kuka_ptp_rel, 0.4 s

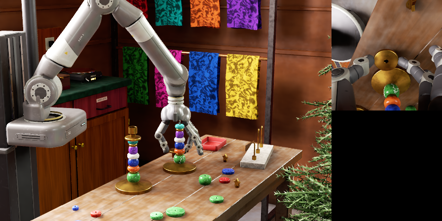R joints -17 29 10 115 -19 43 11, 501 206 51, 0 0 -100, 99 17 0, 48, tips 0 -38 176, 30 94 176, 0 34 178, -30 95 176. Torso joints 733. Camera 933 -1740 669, -23 95 -23, 97 24 0

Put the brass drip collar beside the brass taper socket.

PTP_REL {A1 -0.18, A2 0.26, A3 -0.06, A4 -0.11, A5 -0.05, A6 -0.16, A7 0.26}
GRIP(55.2)
SET_thumb({thumb_x 0.0, thumb_y -13.9, thumb_z 2.7})
SET_middle({middle_x 0.0, middle_y 19.3, middle_z 3.7})
